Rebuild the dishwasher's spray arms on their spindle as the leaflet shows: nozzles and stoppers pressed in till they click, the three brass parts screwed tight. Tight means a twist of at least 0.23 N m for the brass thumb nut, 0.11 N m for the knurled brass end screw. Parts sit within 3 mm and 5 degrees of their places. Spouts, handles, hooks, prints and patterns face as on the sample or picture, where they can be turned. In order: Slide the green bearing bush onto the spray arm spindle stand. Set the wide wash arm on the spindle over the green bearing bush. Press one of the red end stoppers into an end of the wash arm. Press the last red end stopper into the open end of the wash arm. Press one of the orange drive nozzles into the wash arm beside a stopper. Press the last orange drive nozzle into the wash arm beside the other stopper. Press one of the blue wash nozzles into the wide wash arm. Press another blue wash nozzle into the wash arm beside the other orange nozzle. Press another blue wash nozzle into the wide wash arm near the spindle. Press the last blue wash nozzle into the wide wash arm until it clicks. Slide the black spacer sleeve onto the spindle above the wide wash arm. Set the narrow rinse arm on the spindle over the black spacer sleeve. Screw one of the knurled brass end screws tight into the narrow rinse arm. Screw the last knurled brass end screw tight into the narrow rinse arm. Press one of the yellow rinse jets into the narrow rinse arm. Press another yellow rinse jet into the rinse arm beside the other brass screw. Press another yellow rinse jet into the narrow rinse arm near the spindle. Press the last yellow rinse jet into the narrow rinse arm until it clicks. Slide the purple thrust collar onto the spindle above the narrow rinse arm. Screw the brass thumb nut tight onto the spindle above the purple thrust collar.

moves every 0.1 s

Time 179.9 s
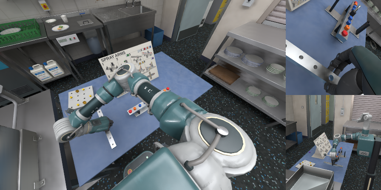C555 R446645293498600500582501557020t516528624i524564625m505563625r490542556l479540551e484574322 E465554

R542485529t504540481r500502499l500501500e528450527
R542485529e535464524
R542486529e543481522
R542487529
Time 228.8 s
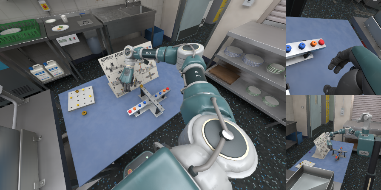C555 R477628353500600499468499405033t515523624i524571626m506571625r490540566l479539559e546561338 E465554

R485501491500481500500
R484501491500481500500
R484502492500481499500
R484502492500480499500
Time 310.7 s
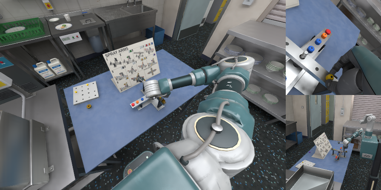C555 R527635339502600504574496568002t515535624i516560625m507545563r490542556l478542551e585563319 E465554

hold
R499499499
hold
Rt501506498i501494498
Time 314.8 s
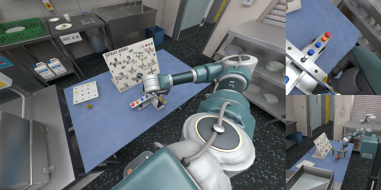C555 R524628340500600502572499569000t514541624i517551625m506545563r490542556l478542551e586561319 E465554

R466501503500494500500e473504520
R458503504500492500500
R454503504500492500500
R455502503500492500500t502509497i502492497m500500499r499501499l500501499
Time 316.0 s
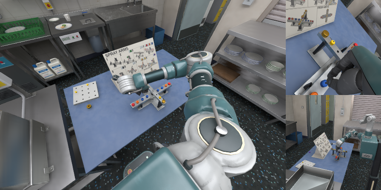C555 R493630343500600502558498581000t515540624i517551625m506544567r490541560l478541554e558567334 E465554

B501498503
Ri501498499 B503492512
B506483525
Rt501504499i501499500r500500501l500500501 B509473538
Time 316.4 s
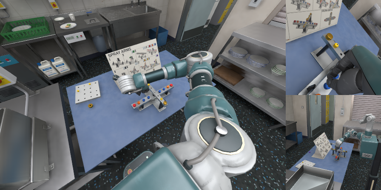C555 R494630343500600502558498582000t514539624i518550625m506544568r490541560l479541554e560567333 E465554

R501501501t501503499i500501500m500500502r500500502l500499502 B512465549
B515459558
Rt501505498i500498499m500500501 B517456565
Rt500504499i500500499 B518454569
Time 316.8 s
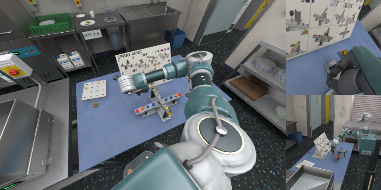C555 R493630343500600502558499581000t514539624i518549625m506544570r490541562l478540556e559567331 E465554

B518453571
B518453569
Rt501504499i500501500 B517456565
Rm500500501 B515461558
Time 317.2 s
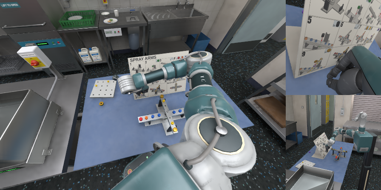C555 R493630343500600502558499581000t514539624i518549625m506544569r490541562l478540556e559567331 E465554

Rt501503498r500500501 B513467550
Rl501500501 B510474539
Rt500504498m500500501 B506482527
Rt500505499i500500499m500500499r500500499l501500500 B502491513
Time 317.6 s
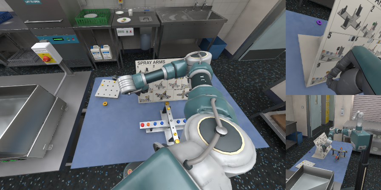C555 R493630342500600502558499581000t514538623i518549625m506544571r490541563l479540557e558567332 E465554

Rl500500499
Ri500501500m500500498r500500498l500500498
Ri500501500
Rt501504498
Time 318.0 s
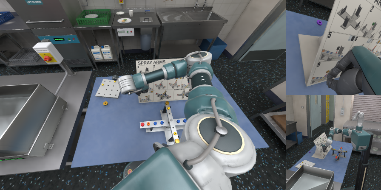C555 R493630343500600502558498582000t514538624i518549625m506544569r490541561l479540555e558567335 E465554

hold
hold
hold
Rl500501500
hold
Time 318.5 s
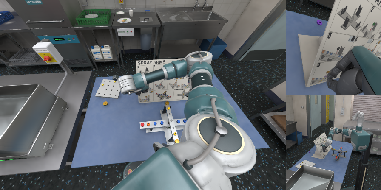C555 R493630343500600502558498581000t514538623i518549625m506544569r490541561l478540555e558567334 E465554

Rt500504499
R498499499t500503499i500502500
R491498502500498500500t500497500i499508502m500500501r500500501l501499501e493494503
R481498506500496500500t500489500i498520503m500500504r500499503l500500502e484491506
R469501511500493500500t500485500i499522501m500500505r500499505l500500502e475495507
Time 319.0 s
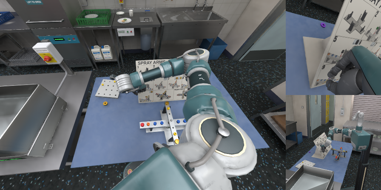C555 R488630345500600502555499584004t514532623i517559627m506544571r490540563l478540557e554565335 E465554

R460506515500491500500i498517500m500500504r500499503l500500502e469501507
R455510518501490500500t501494501i499507498r500500502l500500502e465504506
R455511522501490500500t501499501m500500501e467503505
R456511524500490501500t501501500l500500501
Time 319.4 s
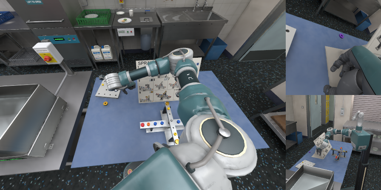C555 R470634353501600501543498591019t515523624i516570626m506544574r490540566l478540559e541566338 E465554

R457511527500490501500t500502500i499500500
R458511530501489501500l501499501
R460511533501489501500
R463510535501489501500t500501500
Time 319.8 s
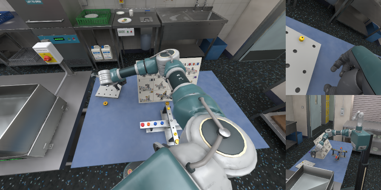C555 R455639364500600501530499595017t515525624i515570626m506544574r490540566l479539560e528567338 E465554

R466510538501489501500
R469510540501489500500
R472511542500490500500
R476511541500490501500
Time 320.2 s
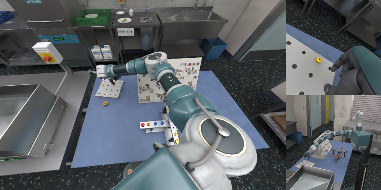C555 R440644383500600500514500599017t515525624i515570626m506544574r490540566l479539560e515569336 E465554

R482510538501491501500
R489508530501493501500
R494506520501496501500
R498503508501498501500
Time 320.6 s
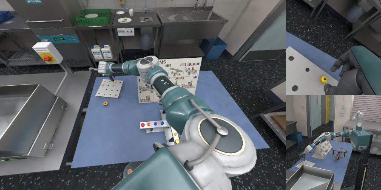C555 R435648394499600501505499600017t515525624i515570626m506544574r490540566l479539560e507573333 E465554

Rt500501500
hold
hold
hold
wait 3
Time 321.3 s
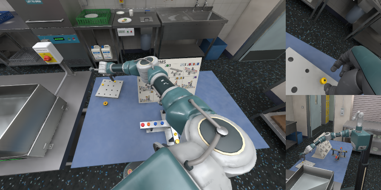C555 R435648395499600501505499600016t515526624i515570626m506544574r490540566l479539560e507573333 E465554

R501507498
R501514497
R500517497
R499514498t500502500i500496499
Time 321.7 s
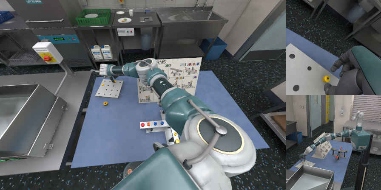C555 R435653394499600501505499600016t515526624i515570626m506544574r490540566l479539560e505575332 E465554

R500510499t500504500i500494499
R500504499i500495500
Rt500504500
Rt500503500i500497500
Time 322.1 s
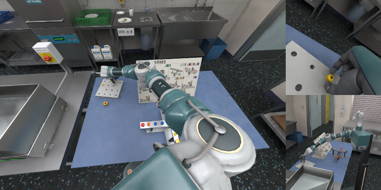C555 R435656394499600501505499600009t515530624i515565626m506544574r490540566l479539560e504577331 E465554

Rt500503500i500495500
Rt500503500
Rt500503500i501496500
Rt500504500i501494500
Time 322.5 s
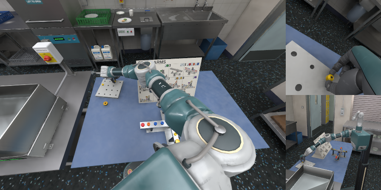C555 R435656394499600501505499600004t515533624i515561626m506544574r490540566l479539560e504577331 E465554

Rt500503499i501495498
Rt501507498i501491497m500500497r500500498l500500498
Rt501511496i502488495r500500497
R500496498m500500497l501500497
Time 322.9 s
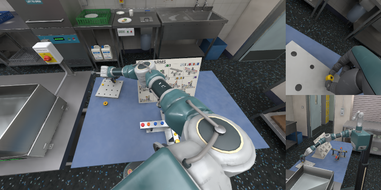C555 R435656394499600501505499600003t515534624i516559626m506544572r490540564l479539558e504577331 E465554

R500492498t501512496i502488496m500500497r500500497
R501486498m500500497r500500497l501501497
R502483497500501500500t501511497m500500497r500500497
R507482489500505500500
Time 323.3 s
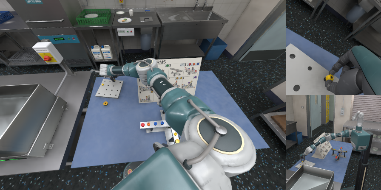C555 R435652394499600501505499600003t515534624i516559626m506544569r490540561l479540555e506574332 E465554

R514484478500509500500m500500497r500500497l500500498
R522485467500514500500
R529486459500518499500
R532487455500519499500m500500497r499501498l500501498
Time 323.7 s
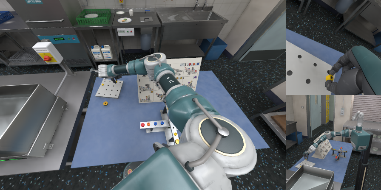C555 R444645382499600502523498597003t515534624i516559626m506544566r491540558l479540553e516570336 E465554

R534487454500520499500
R535489455499520500500
R537490457499520500500t502512496m500501499r500502499l500501499
R539490458499520499500
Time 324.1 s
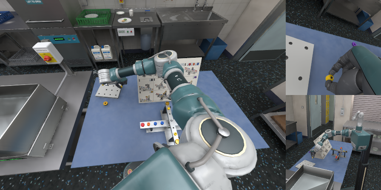C555 R459640365499600503549498587003t515534624i516559626m506544563r490541556l479541551e527568338 E465554

R540490459499520499500
R540490461499520499500e521493501
R541491462499521499500e519483502
R543490463500521499500e518475502
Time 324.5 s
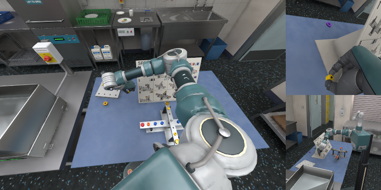C555 R475636350500600502572499570003t516534624i516559626m506545563r490542556l478542551e536565338 E465554

R544491464500520499500e519473501
R545491466499520500500
R546491467499521500500
R548491468499521499500
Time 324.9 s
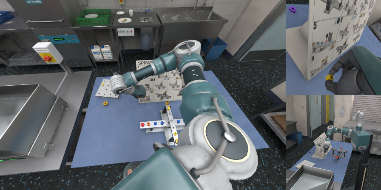C555 R494632336500600502589499546003t516534624i516559626m506545563r490542556l478542551e547559338 E465554

R548492468499520499500
R548493469499520499500
R548492470499521500500
R549492471499521500500
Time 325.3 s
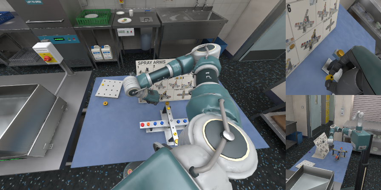C555 R512629326501600502597499523003t516534624i516559626m506545563r490542556l478542551e564559333 E465554

R549493471499520499500
R547494471499519499500
R543494473500518499500
R534496478500514500500
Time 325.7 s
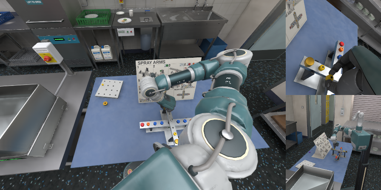C555 R534626313501600501600499492003t516534624i516559626m506545563r490542556l478542551e584558321 E465554

R523497484500510500500
R511498491e512490491
Re502490499
hold
